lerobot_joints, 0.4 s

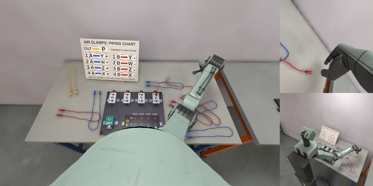R joints 37 43 66 8 -67 -43, 718 -454 116, 2 -36 -93, 100 -3 3, 10, tips 20 35 149, 21 77 150, 8 52 90, -13 48 80. Torso joints 673. Base. Head 0 56. Camera 101 0 782, 56 0 -83, 0 -100 0
{"j1.pos": 37.0, "j2.pos": 42.9, "j3.pos": 66.3, "j4.pos": 7.9, "j5.pos": -66.5, "j6.pos": -42.6, "grip.pos": 9, "thumb_x.pos": 19.5, "thumb_y.pos": 35.4, "thumb_z.pos": 148.7, "index_x.pos": 21.1, "index_y.pos": 77.1, "index_z.pos": 150.5, "middle_x.pos": 8.3, "middle_y.pos": 52.3, "middle_z.pos": 89.6, "ring_x.pos": -13.5, "ring_y.pos": 48.4, "ring_z.pos": 80.3, "t1.pos": 673.5, "forward.pos": 0.0, "left.pos": 0.0, "turn_left.pos": 0.0, "pan.pos": 0.1, "tilt.pos": 56.0}

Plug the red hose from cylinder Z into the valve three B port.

{"j1.pos": 35.9, "j2.pos": 33.8, "j3.pos": 71.9, "j4.pos": 6.9, "j5.pos": -54.1, "j6.pos": -58.8, "grip.pos": 9, "thumb_x.pos": 19.7, "thumb_y.pos": 35.8, "thumb_z.pos": 149.1, "index_x.pos": 21.1, "index_y.pos": 77.0, "index_z.pos": 150.5, "middle_x.pos": 7.4, "middle_y.pos": 52.4, "middle_z.pos": 89.5, "ring_x.pos": -13.3, "ring_y.pos": 48.3, "ring_z.pos": 79.9, "t1.pos": 673.5, "forward.pos": -0.1, "left.pos": 0.0, "turn_left.pos": 0.0, "pan.pos": 0.1, "tilt.pos": 56.0}
